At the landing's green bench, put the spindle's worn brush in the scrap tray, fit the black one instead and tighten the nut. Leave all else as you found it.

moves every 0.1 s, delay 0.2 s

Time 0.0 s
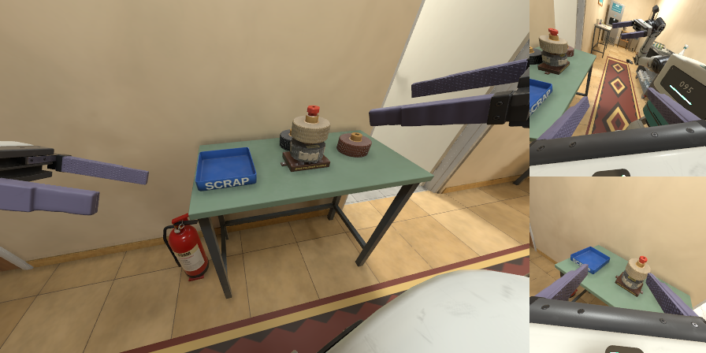C537 R557518328448536578579484560128e627560276 L453539297594532510524457413128e385559229 E472537

hold
R500498500 L500498500
R500493500e500493500 L500493500e500493500
R500487500e500487499 L500487500e500486500
R500481500e500481500 L500481500e500481500
R500476500e500476503 L500477500e500478501
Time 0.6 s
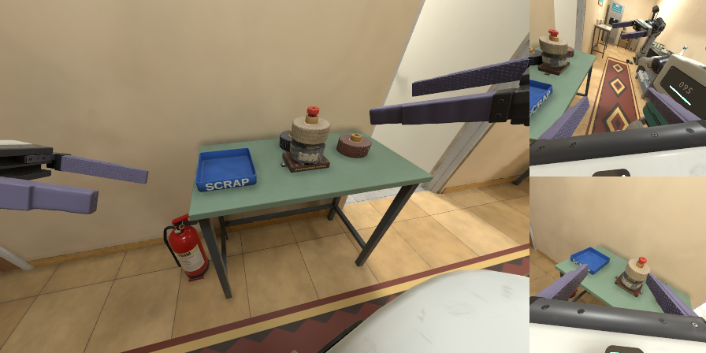C537 R557518328448536578579484560128e627560276 L453538297594532510524457413128e385559229 E472537

R500475500e500474503 L500475500e500477501
R500478500e500478500 L500478500e500478500
R500479500e500479500 L500479500e500479500
R500479500e500479500 L500479500e500479500
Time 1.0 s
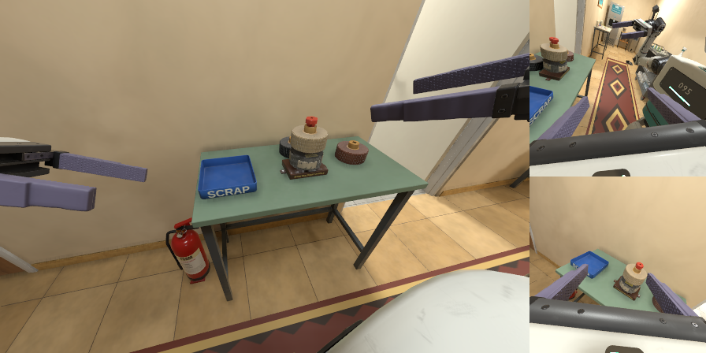C537 R557517328448536578579484560128e627559277 L453537297594532510524457413128e385558229 E472537

R500480500e500480500 L500479500e500480500
R500480500e500480500 L500480500e500480500
R500481500e500481499 L500481500e500481500
R500480500e500480500 L500480500e500480500
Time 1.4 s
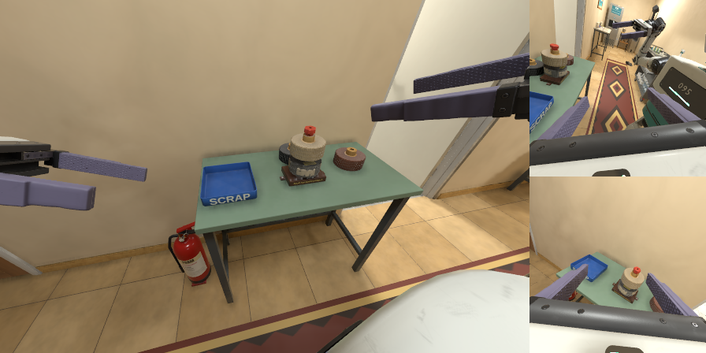C537 R557516328448536578579484560128e627560277 L453537297594532510524457413128e385559229 E472537

R500480500e500481500 L500480500e500480500
R500481500e500481499 L500481500e500480499
R500482500e500482499 L500482500e500481499
R500484500e500484498 L500484500e500483499
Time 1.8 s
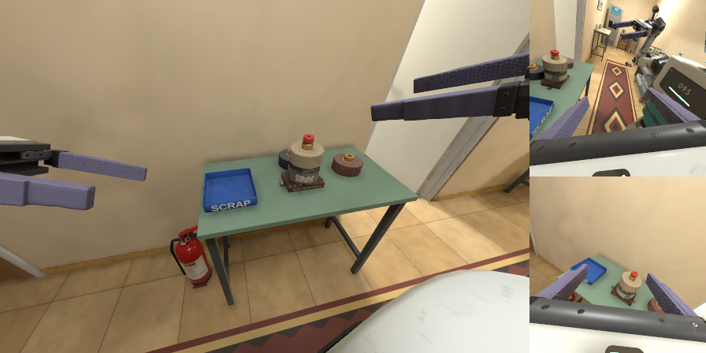C537 R557517328448536578579484560128e627559277 L453537297594532510524457413128e385558229 E472537

R500489500e499490496 L500489500e500487498
hold
hold
hold
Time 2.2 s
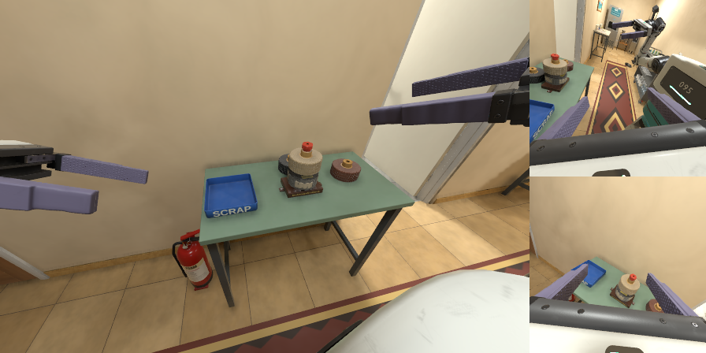C537 R557518328448536578579484560128e627561276 L453539297594532510524457413128e385559229 E472537

hold
hold
B501500499
B506500492
B515500481
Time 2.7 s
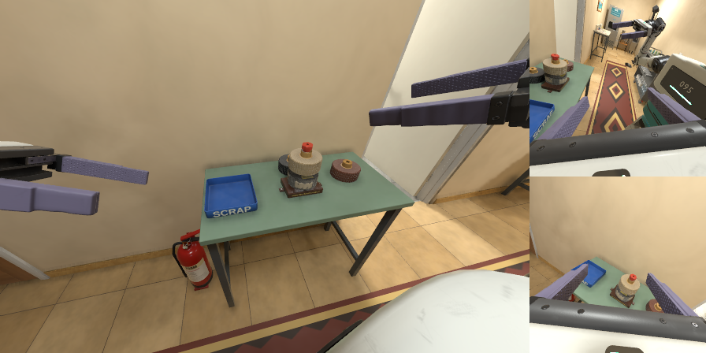C537 R557518328448536578579484560128e627561276 L453539297594532510524457413128e385559229 E472537

B525499468
R500501502 L500501502 B534499455
B542498445
R501500500 L501500501 B548497437
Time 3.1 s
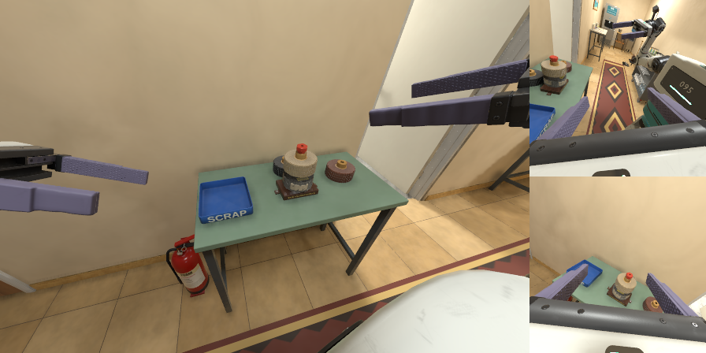C537 R557518328448536578579484560128e627561276 L453539297594532510524457413128e385559229 E472537

B552497431
B555496428
B556496426
B555496427
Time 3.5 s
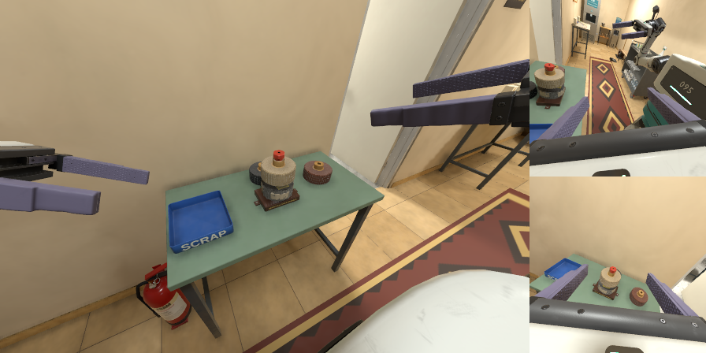C537 R558518328448536578579484560128e627561276 L454539298594532510524457413128e385559229 E472537

B553497430
B549497436
L500500500 B543497444
B535498453
